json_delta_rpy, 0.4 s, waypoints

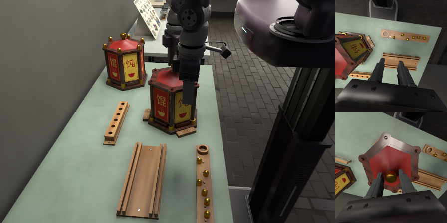R 340 -100 251, 1 0 -100, -48 88 0, 43. L 294 146 273, 0 0 -100, 9 100 0, 37. Base. Camera 324 734 646, 4 -80 -59, -100 -6 1

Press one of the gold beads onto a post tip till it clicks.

{"right": {"position": {"x": 12.9, "y": -28.0, "z": 48.1}, "rotation": {"roll": 0.0, "pitch": 0.0, "yaw": -3.4}, "grip": 0.49}, "left": {"position": {"x": -16.9, "y": 4.8, "z": -59.2}, "rotation": {"roll": 0.2, "pitch": -0.1, "yaw": -26.1}, "grip": 0.40}, "base": {"forward": -0.1, "left": 0.2, "turn_left": 0.0}}
